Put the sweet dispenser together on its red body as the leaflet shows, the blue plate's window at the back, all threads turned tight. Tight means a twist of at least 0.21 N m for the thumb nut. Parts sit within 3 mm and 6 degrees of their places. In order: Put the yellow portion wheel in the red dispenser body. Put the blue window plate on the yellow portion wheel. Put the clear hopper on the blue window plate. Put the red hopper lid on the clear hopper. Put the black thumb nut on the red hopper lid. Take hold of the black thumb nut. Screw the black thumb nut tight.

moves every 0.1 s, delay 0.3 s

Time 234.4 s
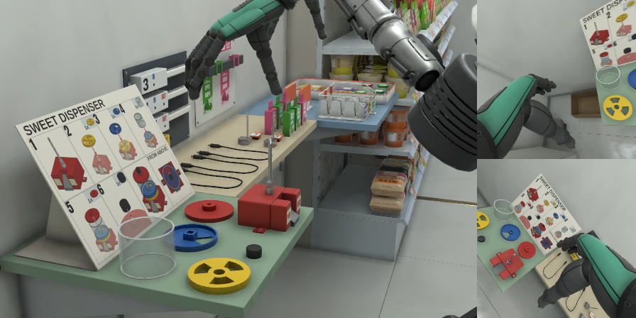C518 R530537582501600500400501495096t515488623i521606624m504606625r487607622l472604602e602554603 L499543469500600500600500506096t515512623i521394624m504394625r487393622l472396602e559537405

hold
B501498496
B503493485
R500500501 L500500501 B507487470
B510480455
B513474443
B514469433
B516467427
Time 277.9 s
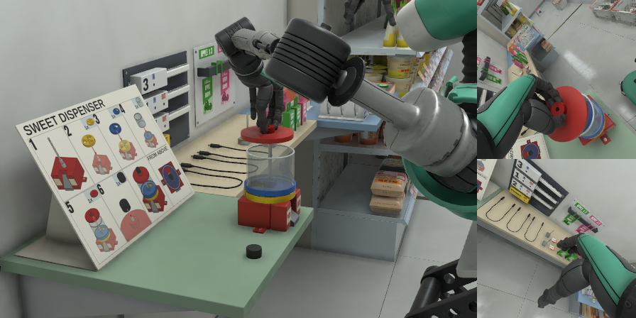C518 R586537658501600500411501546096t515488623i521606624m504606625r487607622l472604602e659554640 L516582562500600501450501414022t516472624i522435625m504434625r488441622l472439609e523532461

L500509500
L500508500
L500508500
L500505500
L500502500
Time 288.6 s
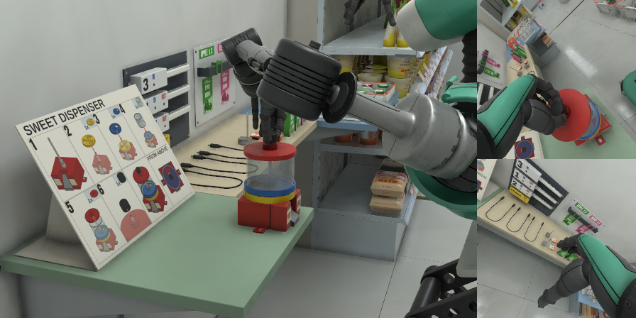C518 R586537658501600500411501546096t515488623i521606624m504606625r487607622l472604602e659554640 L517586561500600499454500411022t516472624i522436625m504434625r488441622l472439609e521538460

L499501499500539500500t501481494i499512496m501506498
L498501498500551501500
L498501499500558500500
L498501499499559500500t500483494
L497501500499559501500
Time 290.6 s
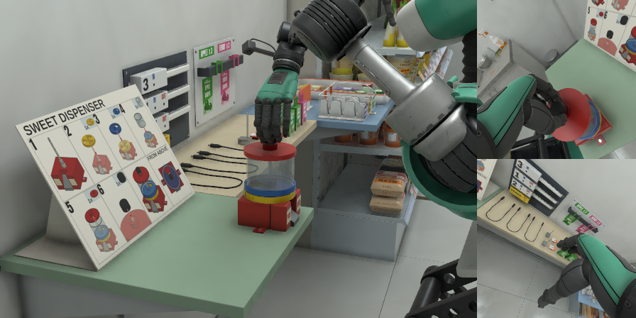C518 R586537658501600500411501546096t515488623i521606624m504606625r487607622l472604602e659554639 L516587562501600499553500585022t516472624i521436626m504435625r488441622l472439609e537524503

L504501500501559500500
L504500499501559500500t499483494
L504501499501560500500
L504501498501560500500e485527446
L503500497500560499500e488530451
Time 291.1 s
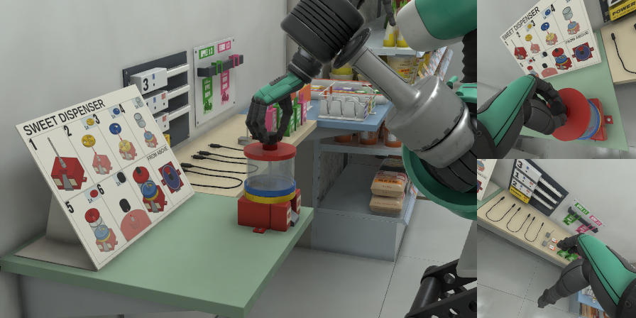C518 R586537658501600500411501546096t515488623i521606624m504606625r487607622l472604602e659554640 L517587562500600499600500497022t516471624i521435626m504434625r488441622l472439609e531521481

L503500497500553499500
L502500498501544499500t499485496
L502500498501531500500t500493498i499506498m501504499
L501500498501518500500t501500500i500499500m500500501
L501500498500508499500t501501500m500499500r500499500l500499500
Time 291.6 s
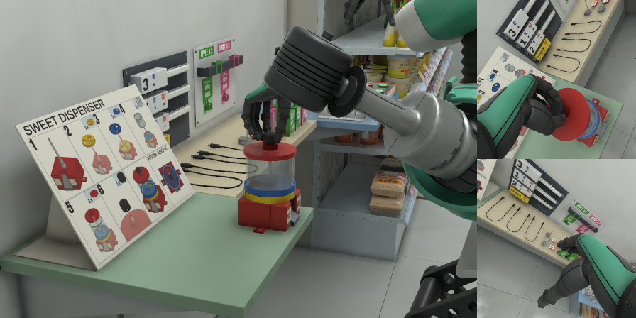C518 R586537658501600500411501546096t515488623i521606624m504606625r487607622l472604602e659554640 L517587562500600499552499415022t515471623i522435626m504433625r488441622l472439609e523534457

L501500499500503499500t500501500i500499500m500498500r500498500l500498500
Lt500502500i500499500m500498499r500497500l500497500
Lt500503500i500497500m500497500r500496500l500496500
Lt499506500i500493499m500494499r500491500l500491500
Li500494499m500496499r500488500l501490500
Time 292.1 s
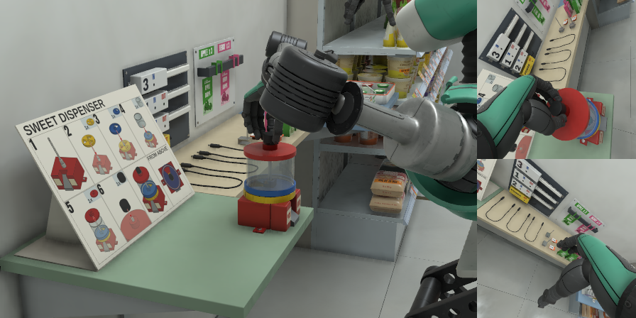C518 R586537658501600500411501546096t515488623i521606624m504606625r487607622l472604602e659554640 L518587561500600500530500405026t516473624i521433626m504431626r488440622l472437609e521540453

Li500497500m500499500r500491500l500491500
L500499500500496500500
L498498501500484500500i499501500
L497497501500470500500t500501501e508478511
L499497501500455500500i500501500
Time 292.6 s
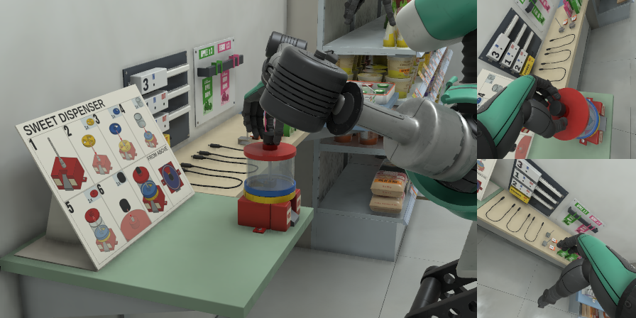C518 R586537658501600500411501546096t515488623i521606624m504606625r487607622l472604602e659554640 L518587561500600500531500405037t515478624i522426625m504426625r488427622l472425609e521540453

L501498501500446500500
L501499501500441500500e514467545
L500500501500441500500
L500500501499441501500
L500501500499441500500e517486557
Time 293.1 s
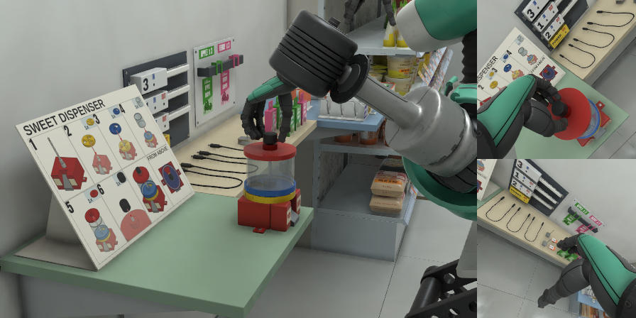C518 R586537658501600500411501546096t515488623i521606624m504606625r487607622l472604602e659554640 L517586562501600500584499446038t515480625i521427626m504427625r488427622l472424609e525530461

L500500501499441500500
L500499500499441500500
L501500500499441499500
L500501500500441499500e507513540
L500501500500441500500
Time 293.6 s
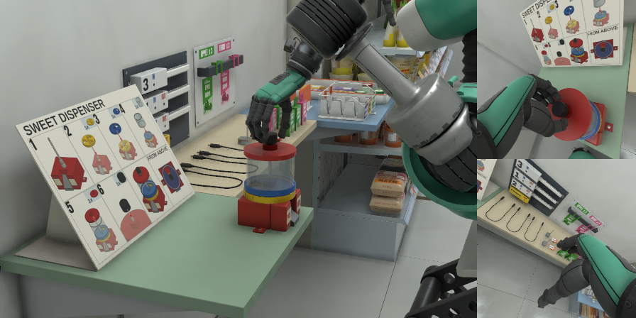C518 R586537658501600500411501546096t515488623i521606624m504606625r487607622l472604602e659554640 L517586562500600500593500537038t515479625i521427626m504427625r488427622l472424609e533520487

L499500500499441500500e508512529
L499500500499441499500e515505526
L500499500500442500500e515501520
L500499500501442501500
L500500500501442500500e482512490
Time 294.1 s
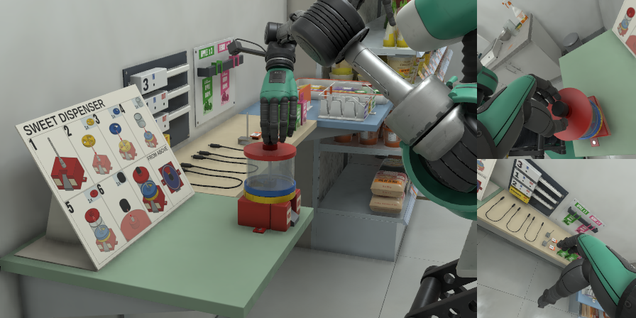C518 R586537658501600500411501546096t515488623i521606624m504606625r487607622l472604602e659554640 L516586562500600499503501600038t515479625i521427626m504427625r488427622l472424609e537526507

L499501499501441499500e468516473
L499500498500441499500e464516460
L500500498500441499500e466514450
L501499499501441499500
L501499499502441500500
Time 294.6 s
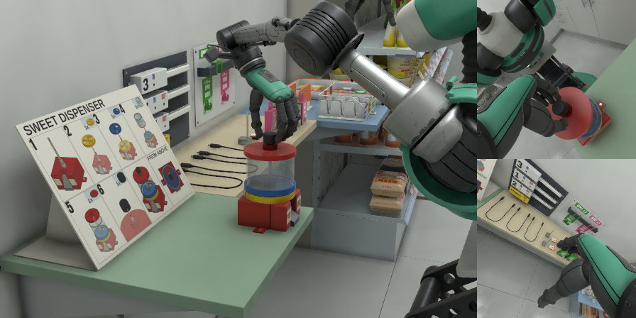C518 R586537658501600500411501546096t515488623i521606624m504606625r487607622l472604602e659554640 L516586562499600499415500553038t515479625i521427626m504427625r488427622l472424609e534530507

L501497500502441500500
L502498499501441500500e502487442
L502499499501441500500e504492443
L501499500501442501500e506496446
L502498500502446501500t500495500i500505500m500504500r500505500l500503500e511493458
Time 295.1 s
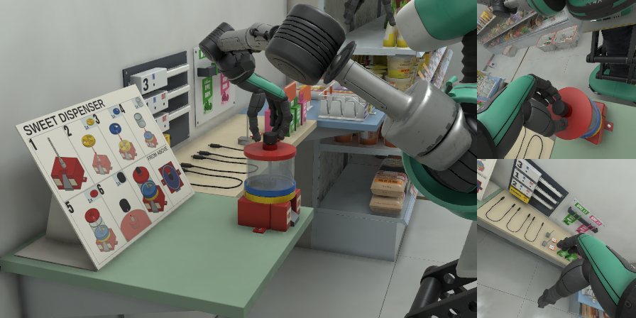C518 R586537658501600500411501546096t515488623i521606624m504606625r487607622l472604602e659554640 L516586562500600498412499452038t515479625i521427626m504427625r488427622l472424609e525529481

L503498501503459501500t500489500i500510500m500510500r500510500l500509500e512491472
L503498501502474501500t500495499i500502499m500501499r500507500l500507500
Lt501490498i499505499m501502499r500505499l500506500
L501499501500500500500t502483495i499507498m501502499
L501499500500506500500t503479494i499510498m500505499
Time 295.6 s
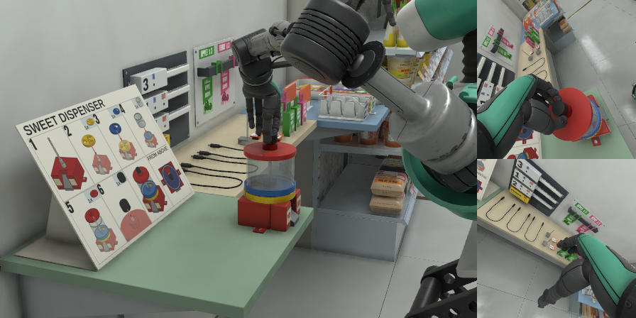C518 R586537658501600500411501546096t515488623i521606624m504606625r487607622l472604602e659554640 L516586562501600499477499403029t515475625i521432626m504431626r488431622l472428609e529525459

L501499501501510500500t503479494i500510497m500505499r500501500l501502500
L501498501501518500500i500512497r500502500l501503500
L501499501500530500500
L501499501500545501500
L501499501500556501500
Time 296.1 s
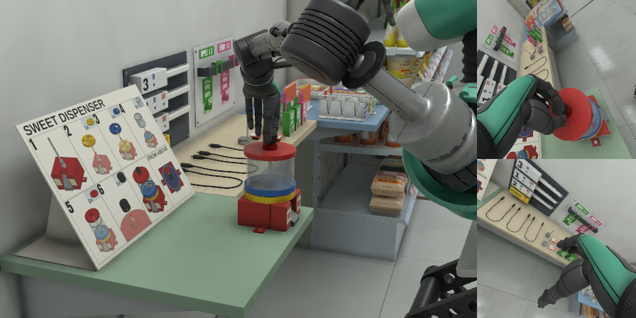C518 R586537658501600500411501546096t515488623i521606624m504606625r487607622l472604602e659554639 L516586562501600500478500402024t515472624i521433625m504435624r488436621l472435609e529525458

L501499501500562500500
L501499500500563499500e493518557
L501499500500563499500
L501499500500560500500e507508559
L501499500500550500500
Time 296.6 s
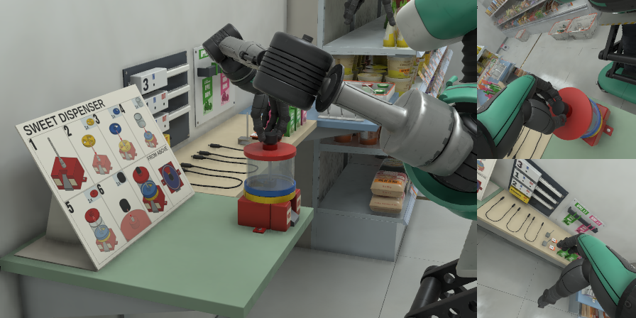C518 R586537658501600500411501546096t515488623i521606624m504606625r487607622l472604602e659554639 L516586562500600499411499454023t515472624i521433626m504435625r488438621l473437609e520538473

L501499499499542500500
L501500499499538500500e520486531
L501500500499538501500e535465532
L501499500500538501500e545458533
L500498499500538501500e541468528
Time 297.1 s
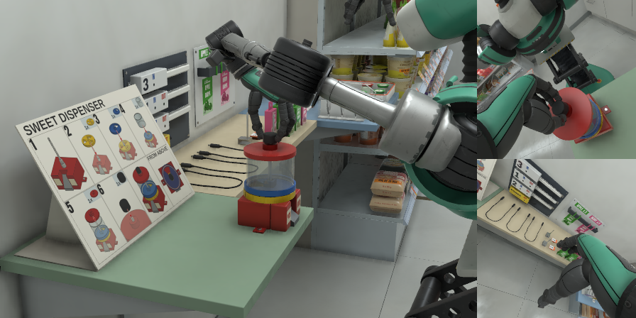C518 R586537658501600500411501546096t515488623i521606624m504606625r487607622l472604602e659554640 L516586562501600500409501542023t515472624i521433626m504434625r488438621l473437609e522542498

L500499499501544500500
L500499498500553500500e509490500
L500499498500559500500e493496487
L500499499500561500500
L500498500501561500500
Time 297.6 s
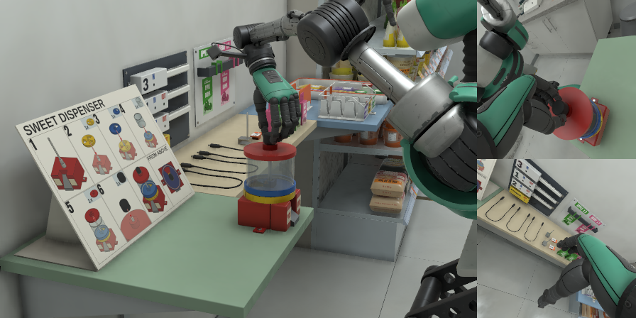C518 R587537658501600500411501546096t515488623i521606624m504606625r487607622l472604602e659554639 L517586562501600500460500592023t515471624i521433626m504435625r488438621l473437609e539527512

L500499500501562501500
L500499500501562500500
L500499500500561500500
L500499500500561500500
L500499500500561500500e486501446
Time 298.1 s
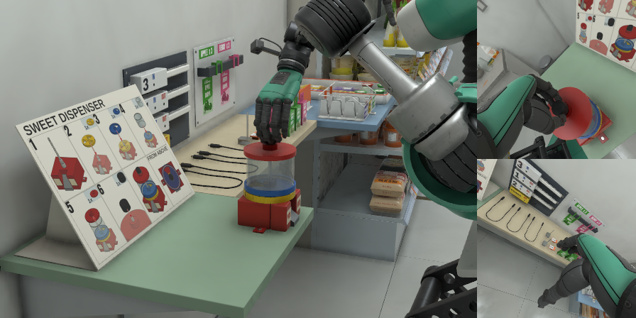C518 R586537658501600500411501546096t515488623i521606624m504606625r487607622l472604602e659554640 L517587562500600500563500577023t515471624i521433626m504434625r488438621l473437609e537522501

L500499500500561500500
L500498500500561500500
L500499500501561500500t502482494m500505498e484526446
L500499501501560500500
L500498501501554500500
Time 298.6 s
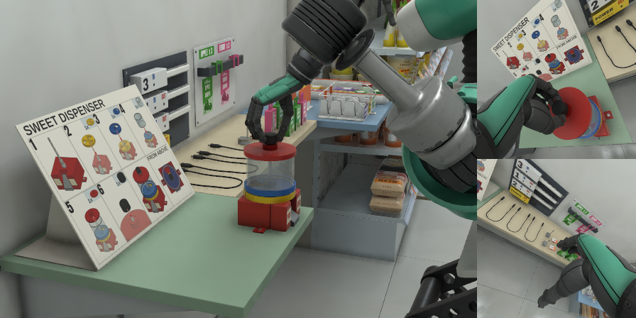C518 R586537658501600500411501546096t515488623i521606624m504606625r487607622l472604602e659554639 L517587561500600499598500480023t514471624i521433626m504434625r488438621l473437609e531521476

L499498501500545500500
L499498501500533500500t502491498i500506498m500502499
L500498501501520500500t500499500i500499500m500499500
L500498501501509500500t499500500r500499500l500499500
L501499501500503500500t499500499i500498500m500498500r500498500l500498500
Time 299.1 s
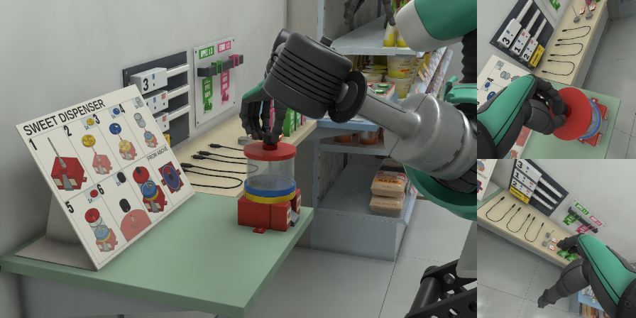C518 R586537658501600500411501546096t515488623i521606624m504606625r487607622l472604602e659554640 L516587561500600499542499409023t514472624i521433626m504435625r488438621l473437609e523536455

Lt499500499i500498500m500497500r500497500l500497500
Lt500501499i500497500m500496500r500496500l500496500
Lt500505500i500496500m500495500r500491500l500490500
Lt501505500
L500500499500497500500t501503501m500498501e502496500
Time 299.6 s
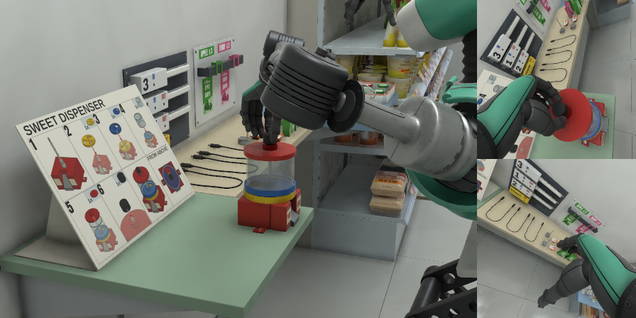C518 R586537658501600500411501546096t515488623i521606624m504606625r487607622l472604602e659554640 L517586562500600500530500405030t514476624i521430626m504432625r488436621l473434610e522540453

L501500499500485500500e505488503
L501500500499471500500t500499500
L502499500499457500500
L502500500500448500500e514466531
L501500501500443500500
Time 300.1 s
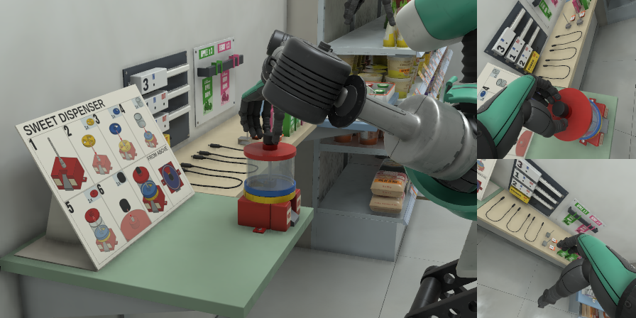C518 R586537658501600500411501546096t515488623i521606624m504606625r487607622l472604602e659554640 L517587562500600500543500410038t515480625i521427626m504428626r487427621l473425610e522538453

L500499501500442500500
L500499501499441500500e518477556
L500500500499440500500
L500500500499440500500
L500500500499441500500e514501552
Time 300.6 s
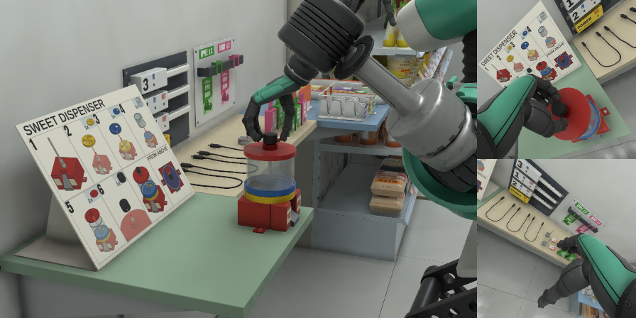C518 R586537658501600500411501546096t515488623i521606624m504606625r487607622l472604602e659554640 L517586562501600501598499481037t515479624i521427626m504428626r487427621l473425610e529523470

L500500500499441500500
L500500500499441500500
L500500500499441499500
L499500500499441499500e503517529
L499501500500441500500e509509525
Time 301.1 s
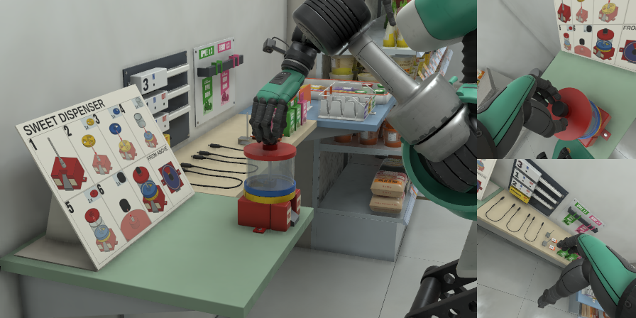C518 R586537658501600500411501546096t515488623i521606624m504606625r487607622l472604602e659554640 L517586562500600500564500577037t515479624i521427626m504428626r487427621l473425610e536520496

L500500500500441501500e511504520
L500499500500441500500e503506509
L500499500501442500500e483513492
L499500499501442499500e467519472
L499500497500441499500e462519459
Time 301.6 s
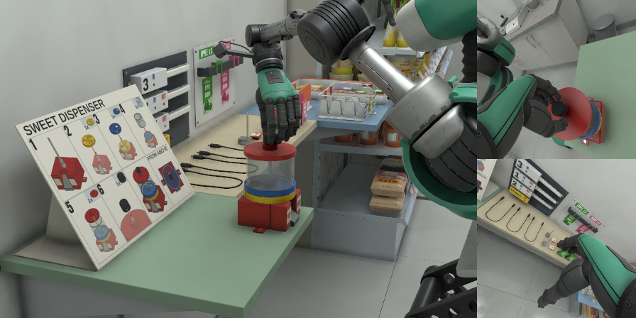C518 R586537658501600500411501546096t515488623i521606624m504606625r487607622l472604602e659554640 L516587562500600499475500597037t515479624i521427626m504428626r487427621l473425610e540527511

L499500498500441499500e468513452
L501499499501441500500
L502499499501441500500
L501498499501441500500
L501499499502441500500e502486441
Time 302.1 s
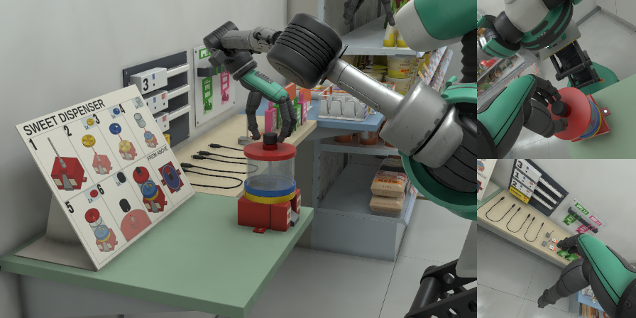C518 R586537658501600500411501546096t515488623i521606624m504606625r487607622l472604602e659554640 L516587562500600499401500517037t515479624i521427626m504428626r487427621l473425610e527534498

L501499500502441501500e504492441
L501499500501441501500e506496445
L502498500502443501500t500497500i500504500m500503500r500502500l500502500e512491456
L503497501502455501500t500492500i500509500m500506500r500508500l500507500e514488470
L503498501502471501500t500490500i500506500r500510500l500510500
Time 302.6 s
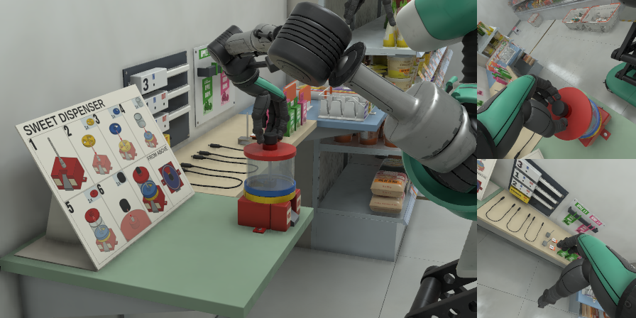C518 R586537658501600500411501546096t515488623i521606624m504606625r487607622l472604602e659554640 L516587562500600498437499422037t515479624i521427626m504428626r487427621l473425610e525528471

L502498501501487500500t500496500i500506500m500506500r500504500l500504500
L501499501501498500500t501499500i500502500m500501500r500505500l500505500
L500500500501505500500t503491498i499506499m500502499l500504500
L500499500500509501500t503483495i499509497m500503498r500504500
L501499500500517501500t503478493i499511496m500504498
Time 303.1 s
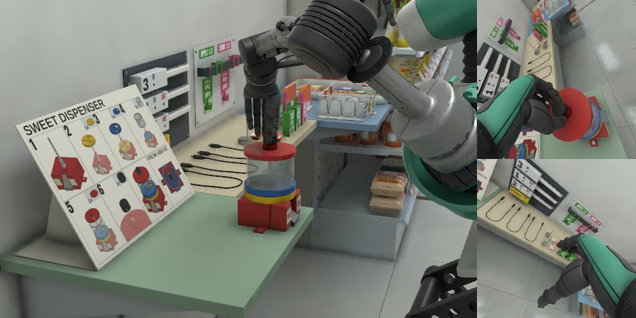C518 R586537658501600500411501546096t515488623i521606624m504606625r487607622l472604602e659554640 L517586562501600499489499401026t513475625i522434626m504435626r487435621l473433610e531523458

L501499500500526500500
L500499500500540500500t502479494i500513496m501504499r500501500l500502500
L500499501500553500500t502480494
L500499501500560500500m501505498
L501499500500561499500
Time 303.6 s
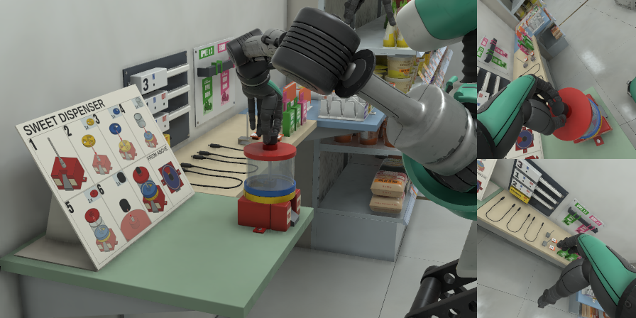C518 R586537658501600500411501546096t515488623i521606624m504606625r487607622l472604602e659554640 L516587562500600499467499406023t515472624i521434626m503436625r487440621l473437610e526529460

L501499500500561500500e500510558
L501499500500560500500
L501499500499552500500
L500499500499543500500
L501499499499538501500e514494532
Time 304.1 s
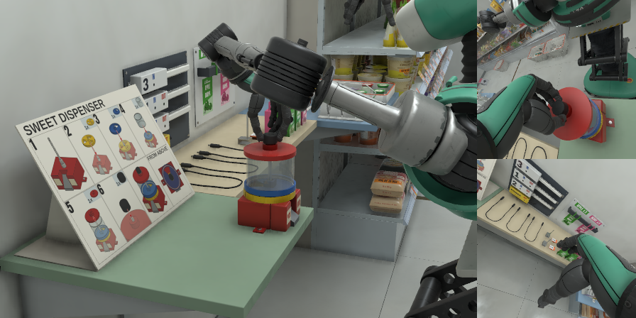C518 R586537658501600500411501546096t515488623i521606624m504606625r487607622l472604602e659554640 L516587562500600500401500489023t515472624i522433626m504435625r487440621l472439610e519540482

L501499499499538501500e528472533
L501499500500538501500e540459534
L500499500500537501500e544463531
L500499499500542500500e534476522
L500499499500551500500e517487507
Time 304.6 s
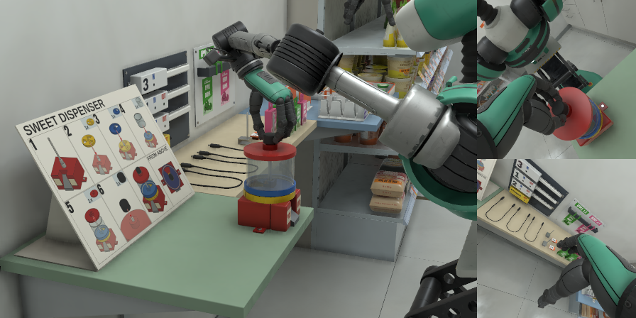C518 R586537658501600500411501546096t515488623i521606624m504606625r487607622l472604602e659554640 L517587562501600499420501560022t515472624i522434626m504435625r487440621l472439610e526538503

L500499499500558500500e499494491
L500499499500561500500e490496481
L500499500500561500500
L500499500500561501500
L500499500501561501500
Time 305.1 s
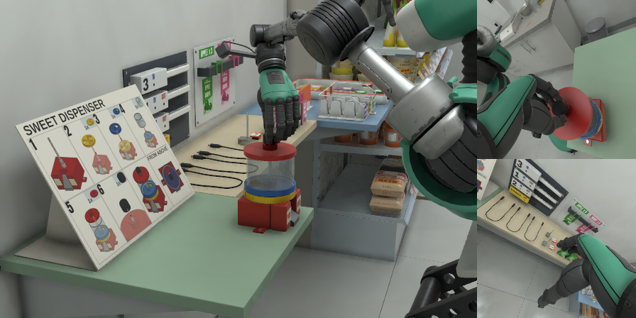C518 R586537658501600500411501546096t515488623i521606624m504606625r487607622l472604602e659554640 L517587562500600500494500600023t515472624i522434626m504435625r487440621l472439610e539527510

L500499500500561500500
L500498500500560500500
L500498500500560500500
L500498500500560500500
L501498500500561500500
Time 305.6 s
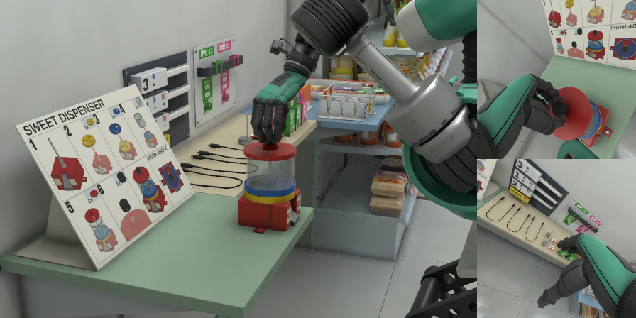C518 R586537658501600500411501546096t515488623i521606624m504606625r487607622l472604602e659554640 L517587562500600499586500551022t514472624i522434626m504435625r487440621l472439610e535521494

L501498500500555500500e485520449
L500499500501546500500
L500498501501533500500t501490497i499507498m500503499
L501498501501519500500t500499500i500499500m500500501
L501498501500509500500t500501500m500499500r500499500l500499500
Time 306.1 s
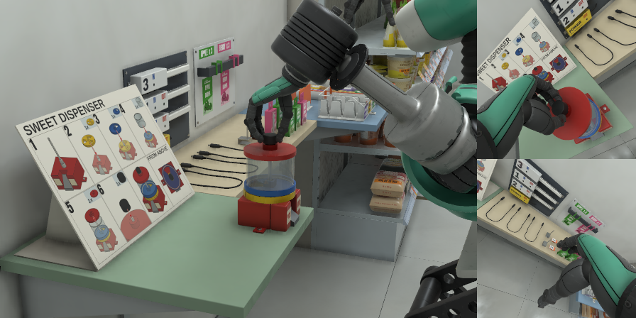C518 R586537658501600500411501546096t515488623i521606624m504606625r487607622l472604602e659554640 L517587561501600499592499461023t514472624i522434626m504435625r487440621l472439610e527526467

Lt500501500i500498500m500498500r500498500l500498500
Lt500501500i500498500m500498499r500497500l500497500
Lt500502500i500498500m500497500r500496500l500496500
Lt501506500i500496500m500494500r500490500l501491500
Lt501505500r500490500l501490500
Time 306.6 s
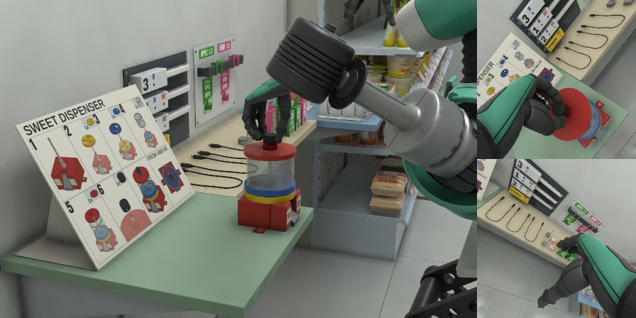C518 R586537658501600500411501546096t515488623i521606624m504606625r487607622l472604602e659554640 L517587562500600500573500432028t514475624i522431626m504433625r487439621l472438610e524532459

Lt501503500i499498500m500497500r500492500l500491500
L500500500500496500500
L500500500500484500500e505488512
L499500500500469500500
L499500500499454500500
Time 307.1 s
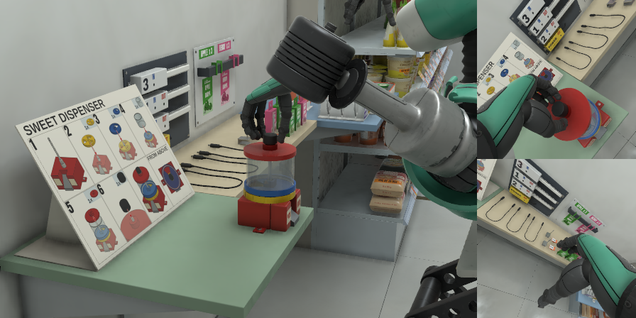C518 R586537658501600500411501546096t515488623i521606624m504606625r487607622l472604602e659554640 L517587562501600500574499433038t515479624i521427626m504427625r487427621l473426610e524532460

L500500501499443500500e515478553
L500500501499438500500
L500500501499437501500
L500500500499437500500e515499554
L500500500499437500500
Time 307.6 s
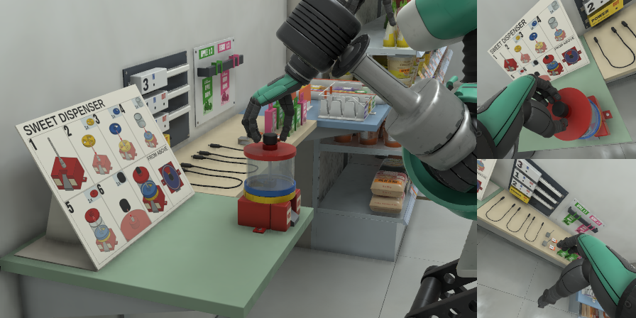C518 R586537658501600500411501546096t515488623i521606624m504606625r487607622l472604602e659554639 L517587562501600500600499498038t515480624i521427626m504427625r487427621l473425610e528523474

L500500500500437500500
L500501500500438500500
L499501499499438500500e509512531
L499500499499438500500e516503528
L500498500500438500500e515500520
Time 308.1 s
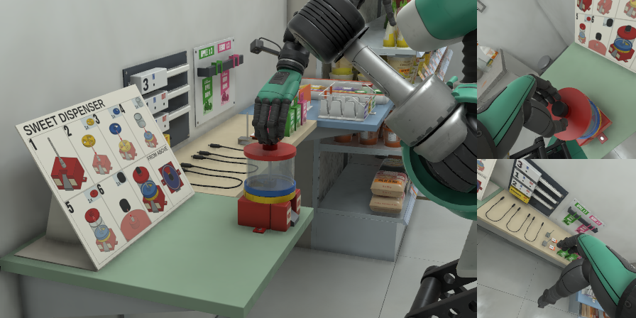C518 R586537658501600500411501546096t515488623i521606624m504606625r487607622l472604602e659554640 L517587562500600500545500589038t515480624i521427626m504427625r487427621l473425610e535524500

L501498501501438500500
L500500500501438500500e476516486
L498501499500438499500e463521467
L498501497501438499500e462517453
L500500498501438500500e469510445
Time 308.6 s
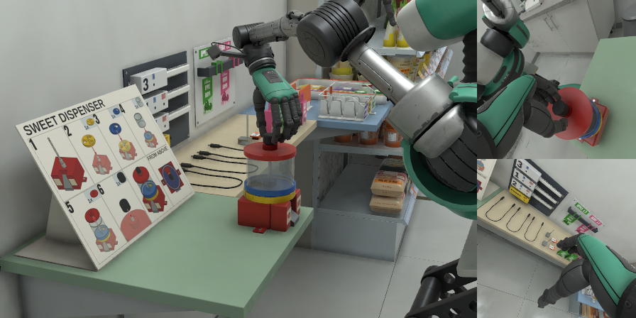C518 R587537658501600500411501546096t515488623i521606624m504606625r487607622l472604602e659554640 L517586562499600500441500580038t515480624i521427626m504427625r487427621l473425610e539528512

L502498499501437500500
L502497499501437500500
L502499499501437500500
L501499499502438500500e506486440
L501499500502438500500e507493442
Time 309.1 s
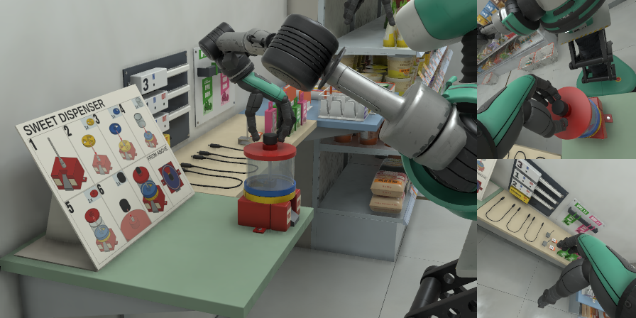C518 R586537658501600500411501546096t515488623i521606624m504606625r487607622l472604602e659554640 L516587562499600498402499482038t515480624i521427626m504427625r487427621l473425610e524533490

L502499500502441501500t500496500i500505499m500503500r500503500l500501500e514488454
L503498501502454501500t500490500i500507499m500509500r500509500l500507500e516485470
L503498500502471501500t500489500i500506500m500511500r500510500l500510500e512490483
L502498501t500496500i500504500m500505500r500505500l500506500
L501499501501499500500i500501500m500499500r500504500l500505499e497505496
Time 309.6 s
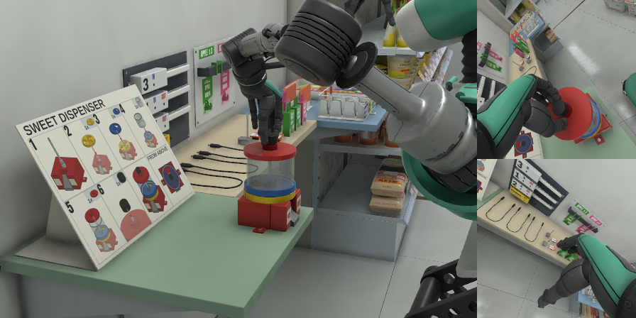C518 R586537658501600500411501546096t515488623i521606624m504606625r487607622l472604602e659554640 L516587562501600498461498408036t515479624i521428626m504427625r487427621l473425610e527526463

L501499500500505500500t503490497i500504499m500501499e493509498
L501499500500509500500t504481495i500507498m500503498
L500499500500517501500t504478493i499509497m500505498l500501500
L501499501501526501500t503480494i499510497
L501499501500540500500t502480494i499511497m501505499r500501500l500502500
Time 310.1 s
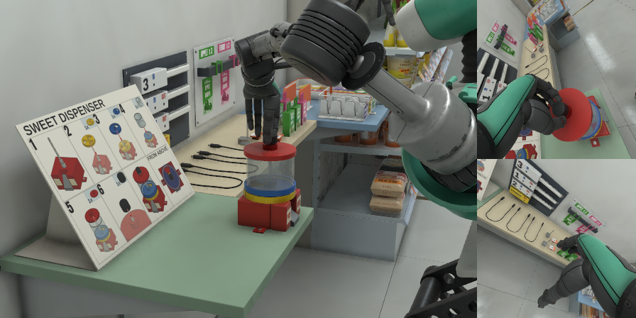C518 R586537658501600500411501546096t515488623i521606624m504606625r487607622l472604602e659554640 L516587562501600499481499402025t514473624i521433626m504435625r487438621l472436609e529525458

L501499501500552500500t501480494i500512497
L500499501500558500500
L501499500500559500500m500505498
L501499500500559500500e501508557
L501499500499558500500
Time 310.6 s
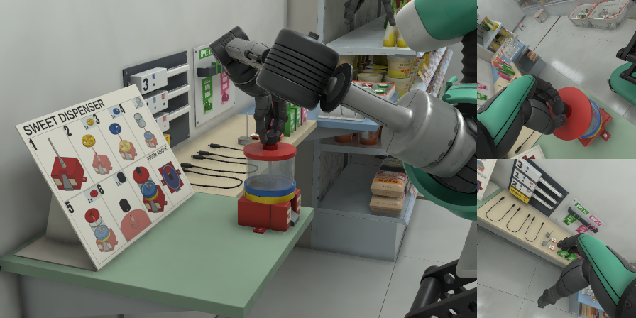C518 R586537658501600500411501546096t515488623i521606624m504606625r487607622l472604602e659554640 L516587562500600499433499426023t516472624i521433625m504435625r487439621l472437609e521536466

L501499500499558500500
L501500500499557500500e518497549
L501500500499550500500t500481494e530476542
L501499500500542501500e540461537
L500499499500539501500e542464532
